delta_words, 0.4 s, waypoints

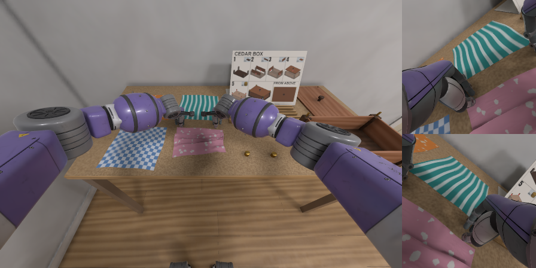R 75 498 502, 0 100 0, -1 0 100, 8, tips 15 35 124, 21 59 126, 4 58 125, -13 58 121. L -102 495 500, 0 100 1, 1 1 -100, 3, tips 15 -39 123, 21 -57 125, 4 -57 125, -12 -55 122. Base. Head 0 49. Camera 525, 0 75 66, 100 0 0

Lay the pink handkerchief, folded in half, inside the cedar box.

R right 3 up 16 near 93 tipaway 0 close 1t500500499i500499499m500500500r500500500 L up 14 near 118 tipaway 0 open 4t500503501i500499500r500498500 B500500500 E501500
